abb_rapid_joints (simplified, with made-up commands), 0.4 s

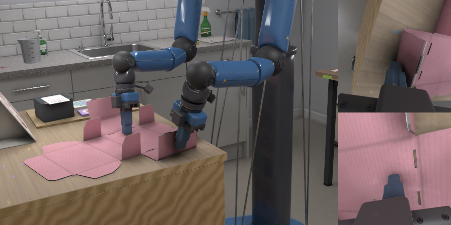R joints -11 7 90 8 -88 11, 504 -98 17, 14 17 -97, 2 -98 -17, 0. L joints 6 9 90 21 -97 -2, 502 179 37, 6 -35 -93, 1 -94 35, 0. Torso joints 780. Base. Camera 1251 1111 484, -58 -76 -28, -78 62 -5
T_ROB_R: MoveAbsJ [-11.2,7.2,90.3,8.3,-87.5,11.1], v10, fine, tool0;
T_ROB_R: g_MoveTo 0.0;
T_ROB_L: MoveAbsJ [5.8,9.0,90.1,21.0,-97.2,-1.8], v10, fine, tool0;
T_ROB_L: g_MoveTo 0.0;
Set_torso [779.5];
Set_base [0.0,0.0,0.0];

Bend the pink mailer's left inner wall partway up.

T_ROB_R: MoveAbsJ [-11.2,7.2,89.0,8.3,-86.3,10.9], v20, fine, tool0;
T_ROB_L: MoveAbsJ [-1.7,8.6,89.3,6.6,-94.5,3.1], v150, fine, tool0;
T_ROB_L: g_MoveTo 0.4;
Set_base [0.0,0.1,0.0];
